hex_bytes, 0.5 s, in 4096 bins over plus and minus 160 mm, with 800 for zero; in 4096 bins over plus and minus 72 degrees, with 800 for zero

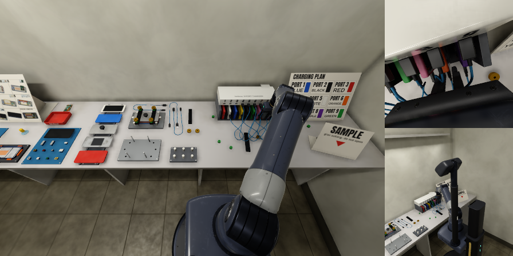R 469 708 645, 0 99 15, 100 0 0, 18. Base. Head 0 52. Camera 1541, 0 79 61, 100 0 0

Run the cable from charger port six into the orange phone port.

7D8801725800800800D68800800800800800
